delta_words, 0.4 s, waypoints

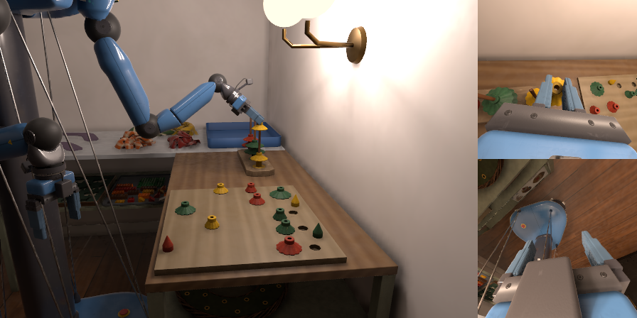R -439 386 721, 0 100 0, -31 0 -95, 94. L 86 232 1315, 76 64 -10, -12 -1 -99, 23. Base. Camera 1276, 0 29 96, 100 -1 0

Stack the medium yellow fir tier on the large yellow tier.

L right 5 down 6 away 53 ccw 5 close 23 B500500500
